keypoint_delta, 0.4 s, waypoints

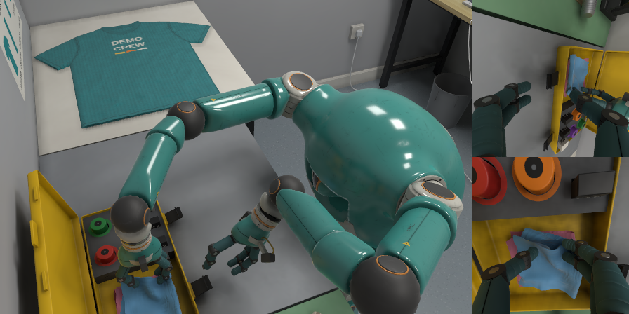R -204 867 492, -1 100 -1, 93 1 37, 36, tips 0 -27 145, 12 26 147, -12 26 146. L -32 825 503, -57 79 -22, -73 -61 -31, 60, tips 0 39 145, 12 -38 147, -12 -38 147. Base. Camera 1689, 0 70 72, 100 0 0

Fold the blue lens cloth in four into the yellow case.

R500510499504500502495500499t500501500i500500500m500500500 L501501501497497499503503501t500500500i500500500m500500500 B500500500
